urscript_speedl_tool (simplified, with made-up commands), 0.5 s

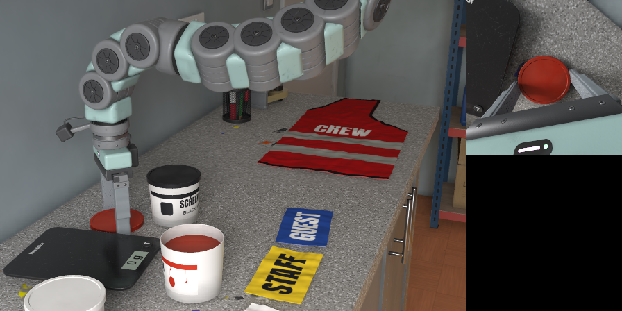R -221 526 1109, 0 100 0, -38 0 93, 100. Base. Camera 539, 0 34 94, 100 0 0

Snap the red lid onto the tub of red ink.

speedl(in_tool([0.008, -0.018, -0.073, 0.00, 0.00, 0.00]), a=5)
rq_move(47)
set_base([0.000, 0.000, 0.000])
